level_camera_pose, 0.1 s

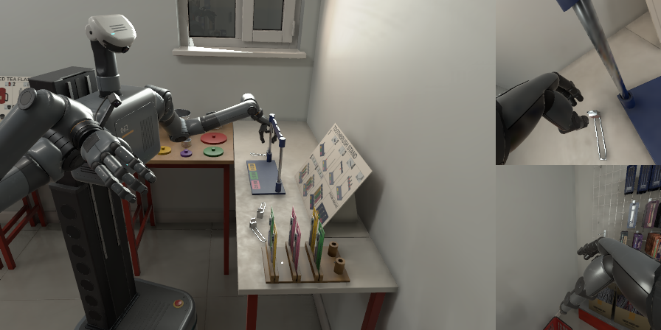R -181 331 561, 75 65 -11, 21 -39 -90, 96, tips 17 -13 122, 29 106 123, 6 107 125, -18 107 121. L 122 688 1571, -1 100 1, -97 -1 -26, 31, tips 17 -23 123, 26 -71 125, 6 -70 124, -13 -40 66. Base. Camera 772, 1 47 88, 100 -3 0
R455583390575565489521461410096t500500500i500500500m500500500r500500500 L530672643499600501403499474031t500500500i500500500m500500500r500500500 B500500500

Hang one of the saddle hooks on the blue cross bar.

L530673643499600501403499477027t500497500i500503499m500501500
